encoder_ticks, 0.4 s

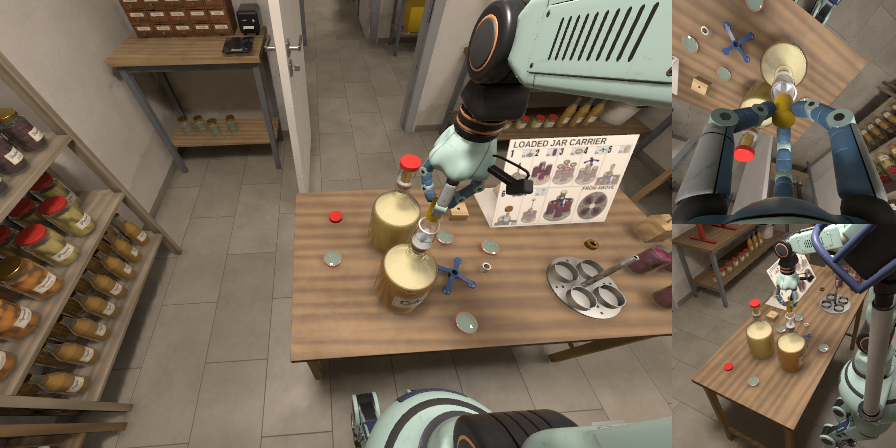R joints 0 -8 112 0 69 -90, 346 -2 411, 0 0 -100, 0 100 0, 22, tips 0 -19 146, 16 9 146, -17 9 146. Torso joints 291. Base. Camera 45 205 773, 59 -4 -81, -6 -100 0
2053,1958,3327,2051,2830,1020,22,0,-19,146,16,9,146,-17,9,146,291,0,0,2048

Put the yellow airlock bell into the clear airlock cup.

2047,1971,3361,2044,2784,1028,7,0,-12,143,7,5,142,-8,4,142,291,0,0,2048
